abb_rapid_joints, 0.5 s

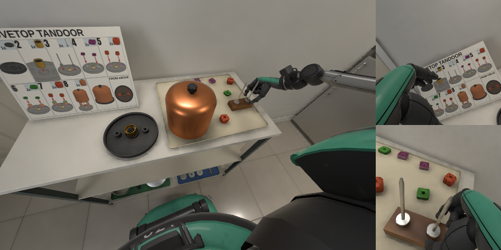R joints 60 101 -72 99 122 -32 -7, 461 -477 52, 4 37 -93, 99 -11 0, 24, tips 15 19 125, 15 74 126, 6 43 74, -10 40 66, -22 39 60. L joints 105 104 -52 139 96 -65 45, 396 271 365, 34 -25 -91, -94 0 -35, 96, tips 15 12 123, 21 -106 124, 4 -106 125, -13 -107 122, -28 -104 102. Torso joints 205. Base. Camera 148 -28 443, 53 -24 -82, -34 -94 6
T_ROB_R: MoveAbsJ [60.4,101.2,-71.6,99.2,121.8,-31.7,-6.7], vmax, fine, tool0;
T_ROB_R: g_MoveTo 24.2;
T_ROB_R: Set_thumb [15.0,19.3,124.5];
T_ROB_R: Set_index [15.2,73.7,125.7];
T_ROB_R: Set_middle [6.3,43.3,73.9];
T_ROB_R: Set_ring [-10.0,40.0,66.0];
T_ROB_R: Set_little [-21.7,38.7,59.6];
T_ROB_L: MoveAbsJ [104.7,103.8,-51.6,138.7,96.4,-65.2,44.9], vmax, fine, tool0;
T_ROB_L: g_MoveTo 96.0;
T_ROB_L: Set_thumb [15.1,12.0,123.1];
T_ROB_L: Set_index [21.1,-105.7,124.2];
T_ROB_L: Set_middle [4.0,-106.3,125.3];
T_ROB_L: Set_ring [-12.5,-106.9,121.6];
T_ROB_L: Set_little [-28.1,-104.4,102.2];
Set_torso [205.4];
Set_base [0.0,0.0,0.0];

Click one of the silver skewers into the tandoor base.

T_ROB_R: MoveAbsJ [60.1,100.8,-72.1,98.9,121.9,-30.9,-7.2], vmax, fine, tool0;
T_ROB_R: g_MoveTo 17.6;
T_ROB_R: Set_thumb [14.9,24.3,124.5];
T_ROB_R: Set_index [15.2,67.7,125.7];
T_ROB_R: Set_middle [6.3,43.5,73.8];
T_ROB_R: Set_ring [-10.0,40.0,65.9];
T_ROB_R: Set_little [-21.5,38.7,59.6];
Set_base [-0.1,-0.1,0.0];
